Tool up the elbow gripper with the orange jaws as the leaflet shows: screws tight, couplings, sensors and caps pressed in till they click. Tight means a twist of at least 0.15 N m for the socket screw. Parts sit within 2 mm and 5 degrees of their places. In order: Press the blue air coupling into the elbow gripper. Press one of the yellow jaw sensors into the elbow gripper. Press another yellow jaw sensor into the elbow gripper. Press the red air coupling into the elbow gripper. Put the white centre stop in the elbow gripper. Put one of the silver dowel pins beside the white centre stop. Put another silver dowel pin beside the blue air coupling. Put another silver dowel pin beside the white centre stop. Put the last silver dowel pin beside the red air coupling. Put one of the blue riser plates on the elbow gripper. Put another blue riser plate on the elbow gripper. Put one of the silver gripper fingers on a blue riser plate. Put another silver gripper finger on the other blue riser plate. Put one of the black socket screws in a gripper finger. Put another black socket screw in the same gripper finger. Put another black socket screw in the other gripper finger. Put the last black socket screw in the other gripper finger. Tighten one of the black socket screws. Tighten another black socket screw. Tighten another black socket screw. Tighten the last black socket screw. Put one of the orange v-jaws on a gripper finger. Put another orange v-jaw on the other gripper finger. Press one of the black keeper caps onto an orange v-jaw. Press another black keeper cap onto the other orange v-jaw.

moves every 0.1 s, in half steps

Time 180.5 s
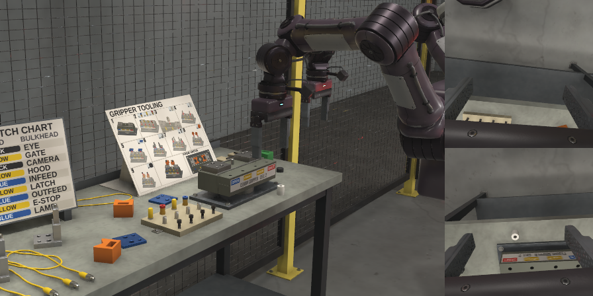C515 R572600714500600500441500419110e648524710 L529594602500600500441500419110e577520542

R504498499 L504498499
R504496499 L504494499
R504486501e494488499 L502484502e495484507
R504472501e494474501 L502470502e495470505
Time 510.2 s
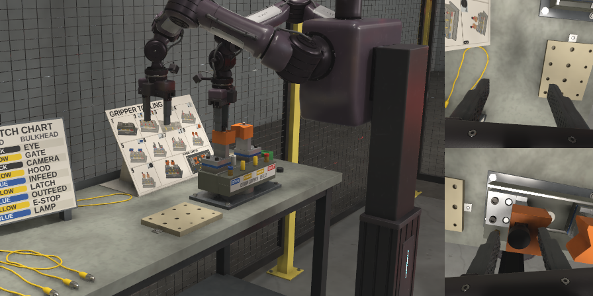C515 R500609730500600500539500592046e561514767 L452601710500600501579500438070e480511643

R518464519500504500500
R532472536500508500500
R551486559500514500500
R566496580500520500500
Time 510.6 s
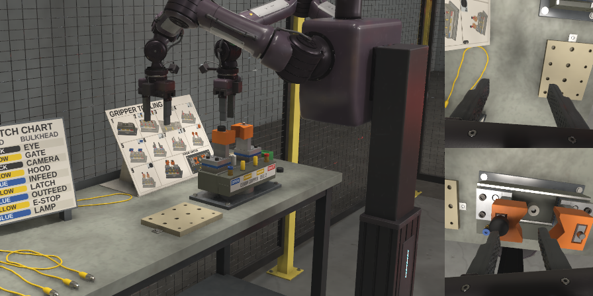C515 R507603738500600500545500589046e569510773 L452601710500600501579500438070e480511643

R572504591500524500500
R575508593500528500500e577506557
R574510589500532500500e578508549
R572512589500534500500e579514545
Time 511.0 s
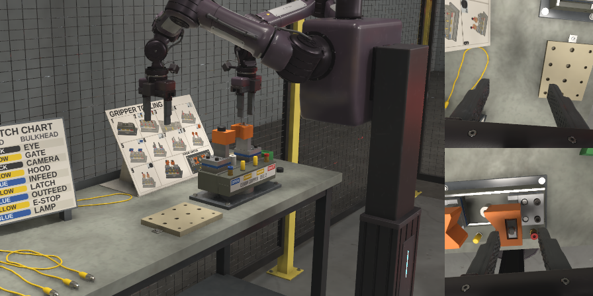C515 R520604756500600500560500580046e588511787 L452601711500600500579500438070e480511643

R572516589502536500500e578520539
R571522587502536498500e576524533
R569530586500536498500e571528526
R566538582500536500500e566530521
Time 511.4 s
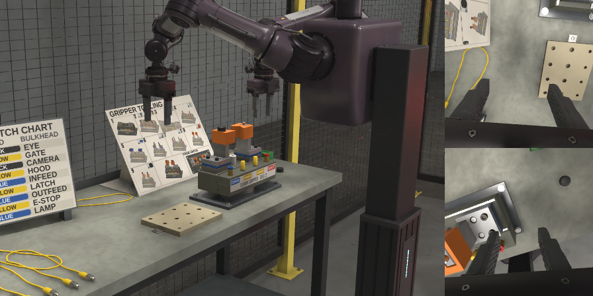C515 R538610778500600500582500557046e606516794 L452601710500600500579500438070e480511643

R563550577502536500500
R558562572502534500500
R550578563500532500500
R544588554500532500500e521556512
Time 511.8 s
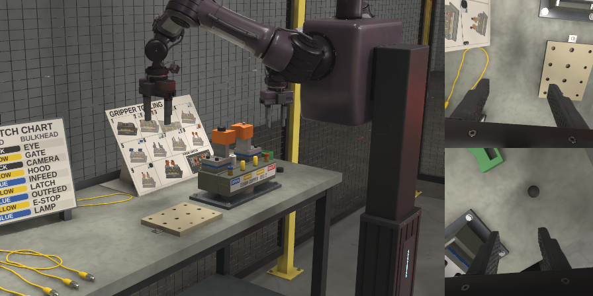C515 R550624794500600499594500534046e619525798 L452601711500600500579500438070e480511643

R535596540502528500500e513566512
R524596526502524502500e500562508
R513586516502518502500e487550505
R506570507502512502500e486548503
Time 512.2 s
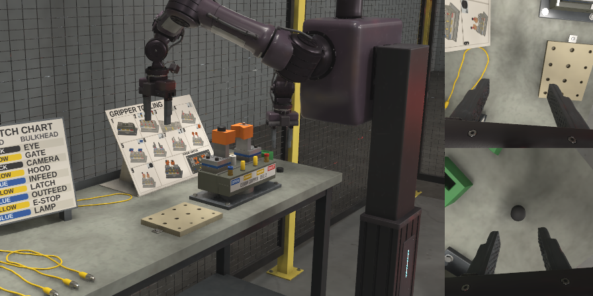C515 R556645802500600500599500515046e620538800 L452601711500600500579500438070e480511643

R504552499500508500500
R502534498500504500500
R500516498
hold
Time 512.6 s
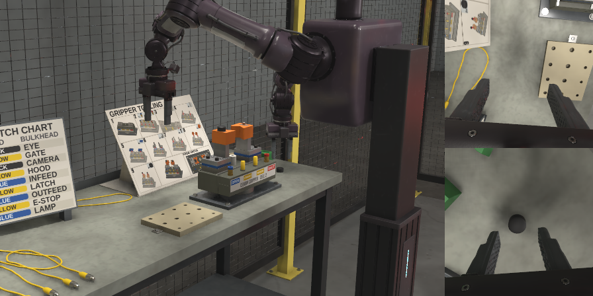C515 R556654802500600500599500512046e619543800 L452601711500600500579500438070e480511643

hold
hold
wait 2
R499498496
hold
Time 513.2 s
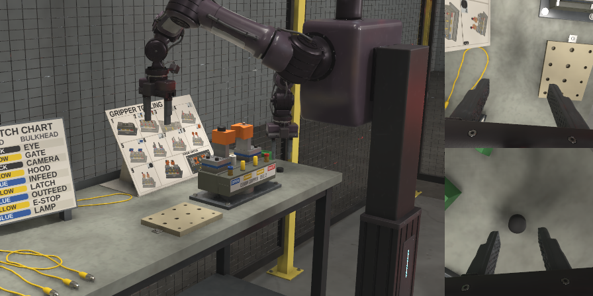C515 R556654802500600500599500512046e619543800 L452601711500600500579500438070e480512643

R499498496
hold
hold
R502512498
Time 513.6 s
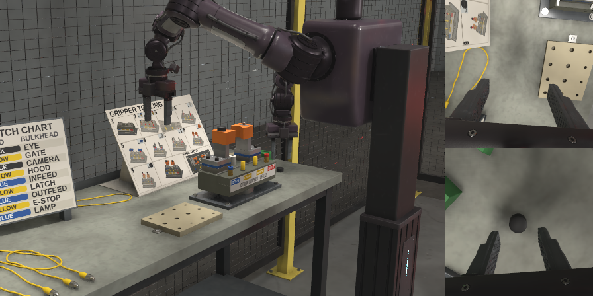C515 R556654802500600500599500512046e618543800 L452601711500600500579500438070e480512643

R500528498
R500538498
R500540500
R502534500500502502500
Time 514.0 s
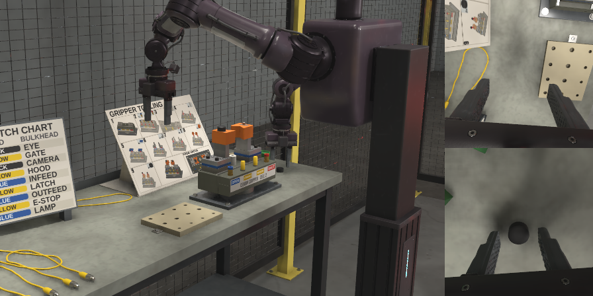C515 R556661802501600500599499512046e615547800 L452601711500600500579500438070e480512643

R502522498
R502510498
hold
hold
R502498498500500500460
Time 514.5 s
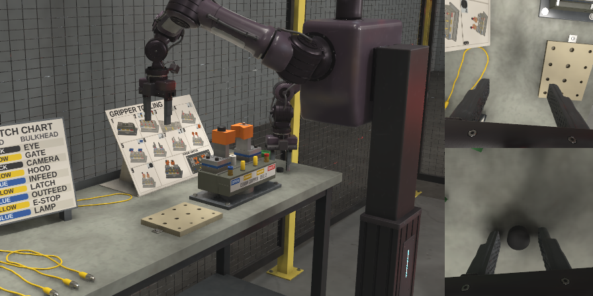C515 R556665802500600500599500511046e615549800 L452601711500600500579500438070e480512643

R502498498500500500460
R502498498500500500460
hold
R502498498500500500462
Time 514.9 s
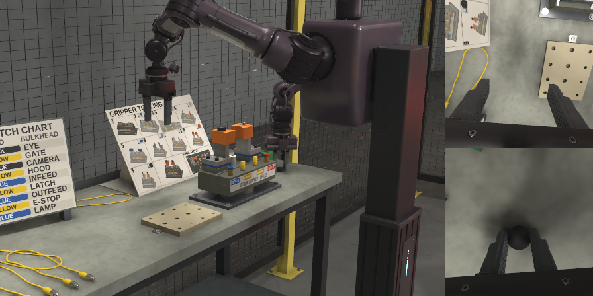C515 R556665802500600500599500511026e615549800 L452601711500600500579500438070e480512643

hold
hold
hold
R500498498
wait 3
R502480498500498500500
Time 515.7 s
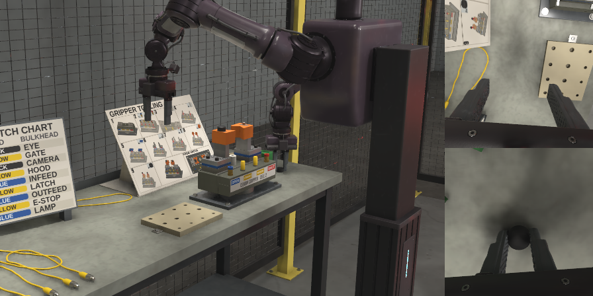C515 R556664802500600500599500511026e615549800 L452601711500600500579500438070e480512643

R502458498500496500500
R499434496500492500500
R496414493500486500500e515460501
R491398486500480500500
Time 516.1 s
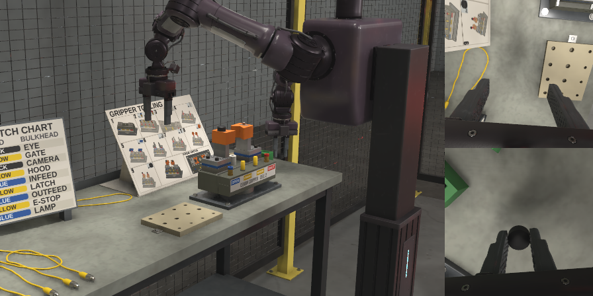C515 R555648801499600500598501520026e619542800 L452600711500600500579500438070e480511643

R487392478500476498500
R481394469500472498500
R473398461500470500500
R465406450500468500500e468454494
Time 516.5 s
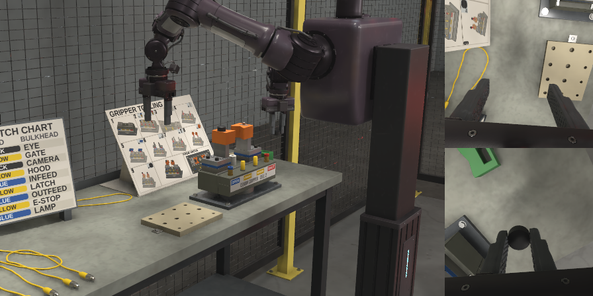C515 R550625794499600500591501540026e621534799 L452601711500600500579500438070e480511643

R459416439500466498500e449440490
R451428431500466498500e433434483
R445440424500468500500e428438478
R442450418500470500500e423454475
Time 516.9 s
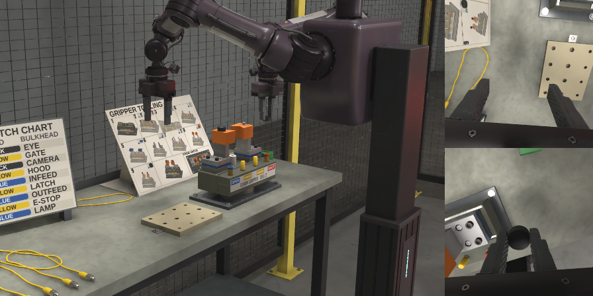C515 R538611779500600500578500562026e609520796 L452601711500600500579500438070e480511643

R439460413500470500500e418458470
R441468414498474500500e418458462
R445472422498478500500e424468461
R453482432500484500500e434484467
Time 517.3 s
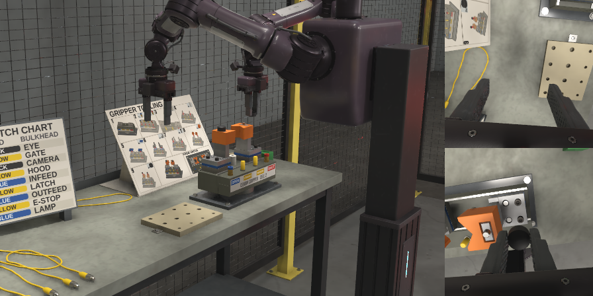C515 R525604761500600500565500576026e592511789 L452601710500600500579500438070e480511643

R462492445500488500500e445496473
R474504463e459504482
R487512478e473508489
R496510491498498502500
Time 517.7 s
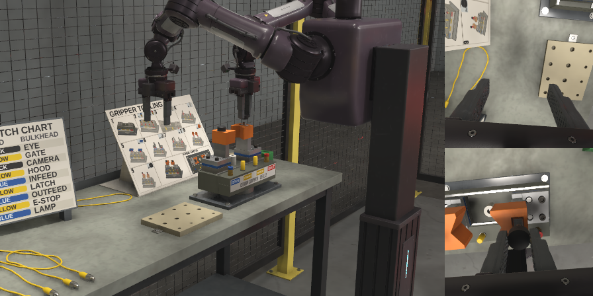C515 R520605754501600500562500578026e583511784 L452601710500600501579500438070e480511643

hold
hold
hold
hold
hold
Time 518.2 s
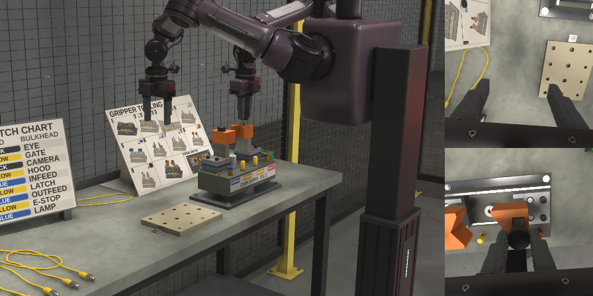C515 R519605753500600500561501579026e583511784 L452601710500600501579500438070e480511643

hold
hold
R504500501
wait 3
R502500500
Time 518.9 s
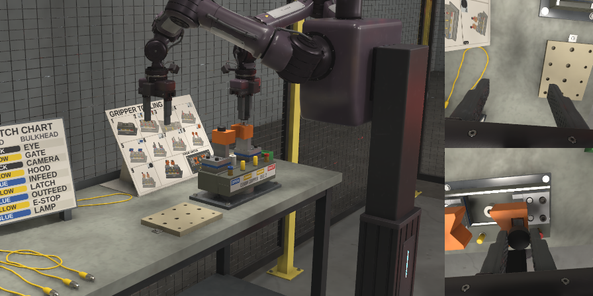C515 R519606754500600500561501579026e583511785 L452601710500600500579500438070e480511643

R502504498
R502508498
R502510500
R502510500
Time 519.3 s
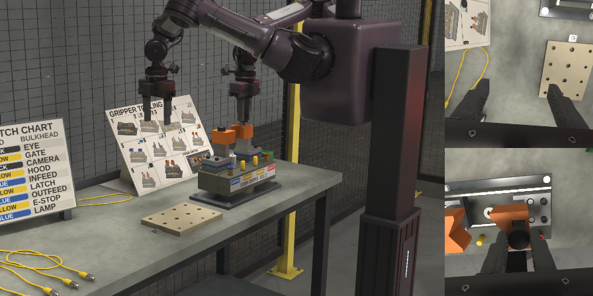C515 R519608754500600500562501579026e583512785 L452601710500600500579500438070e480511643

R504510499
R504508499
R504512499
R502510500
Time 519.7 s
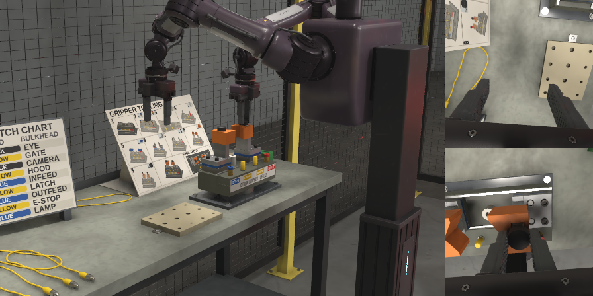C515 R519610754500600500562501579026e582514785 L452601710500600500579500438070e480511643

R502508498
R502512498
R502516500
R502518500
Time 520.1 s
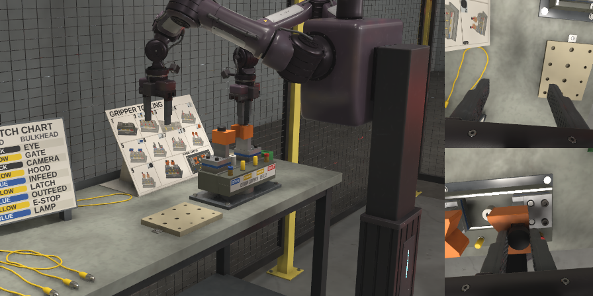C515 R519610754499600500562501579026e582514785 L452600710500600501579500438070e480511643

hold
hold
R504508497
R504500497500500500517
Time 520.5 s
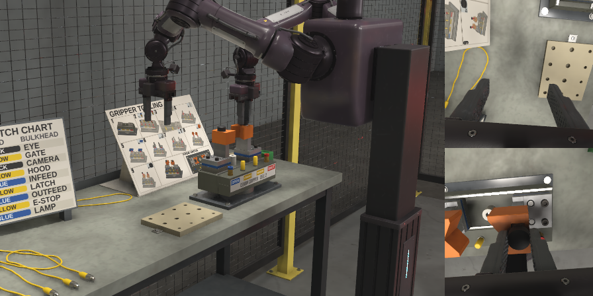C515 R519610754499600500562501579026e582514785 L452601710500600500579500438070e480511643

hold
R504498497
hold
hold
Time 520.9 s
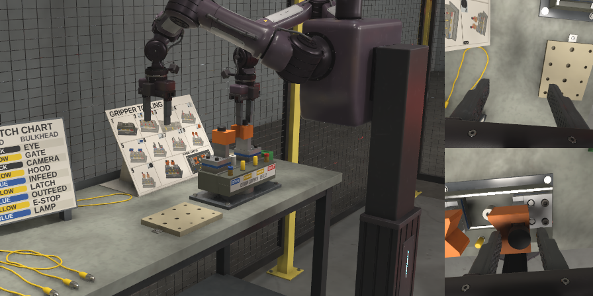C515 R519610754499600500562501579043e582514785 L452601710500600500579500438070e480511643

hold
R502496500
R502482500
R505464503
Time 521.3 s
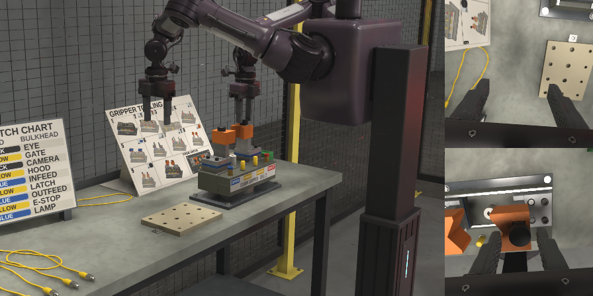C515 R519607754499600500562501579043e583513785 L452601710500600500579500438070e480511643

R513456514
R524458526
R539468549
R551478567502500498500e557488519
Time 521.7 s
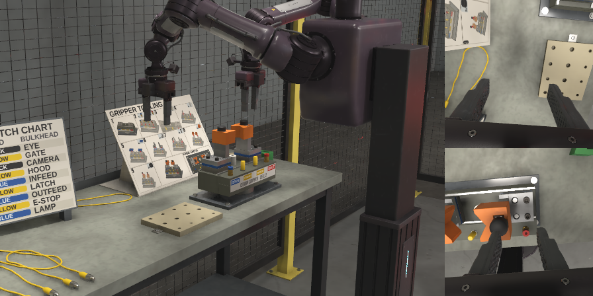C515 R525599762499600500562501579043e591510787 L452601710500600501579500438070e480511643

R551488567e555494517
R544496556e548502516
R531508539
R519514521
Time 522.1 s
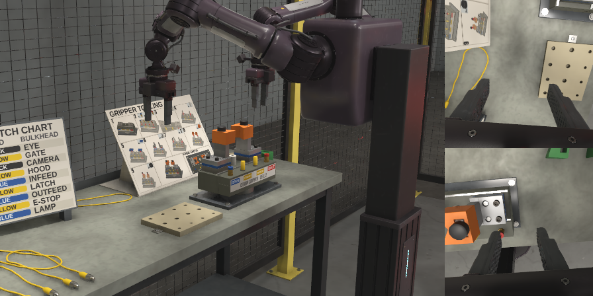C515 R533599772500600500562500579043e602509791 L452601711500600500579500438070e480511643

R510510508
hold
hold
hold
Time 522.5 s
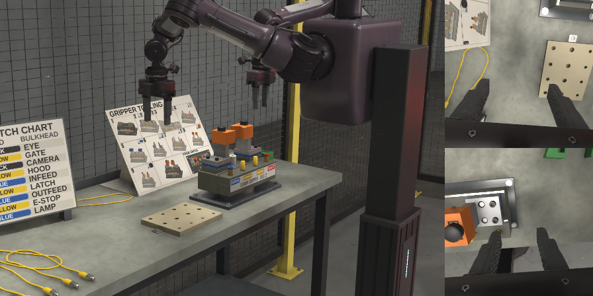C515 R534600774500600500562500579043e603510791 L452601710500600500579500438070e480511643

hold
hold
hold
hold
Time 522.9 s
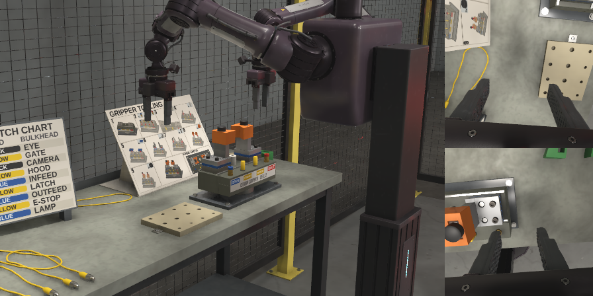C515 R534600774500600500562499579043e603510791 L452601710500600500579500438070e480511643

hold
hold
hold
hold
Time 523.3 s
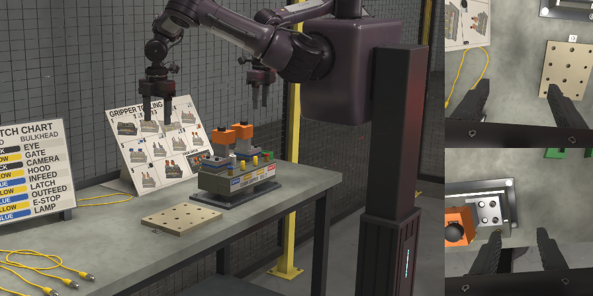C515 R534600774500600500562499579043e603510791 L452601710500600500579500438070e480511643

done
